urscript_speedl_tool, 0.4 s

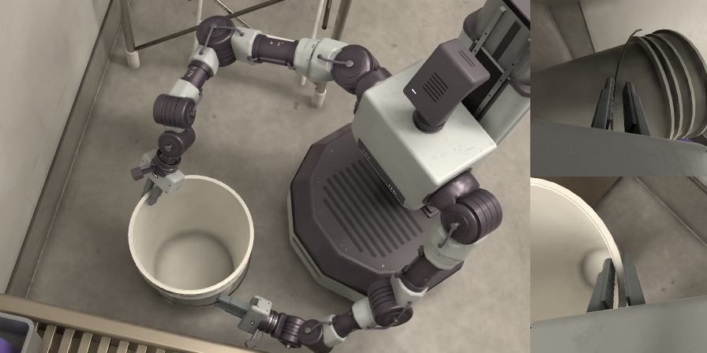R -183 1717 639, -35 85 -39, -74 0 67, 15. L 2 1828 413, -92 -20 34, 31 -89 32, 16. Camera 2056, 7 92 39, 100 -7 0

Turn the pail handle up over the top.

speedl(in_tool([0.000, 0.000, 0.000, 0.00, 0.00, 0.00]), a=5) # right
rq_move(255) # right
speedl(in_tool([0.000, -0.001, 0.005, 0.00, 0.00, 0.00]), a=5) # left
rq_move(255) # left
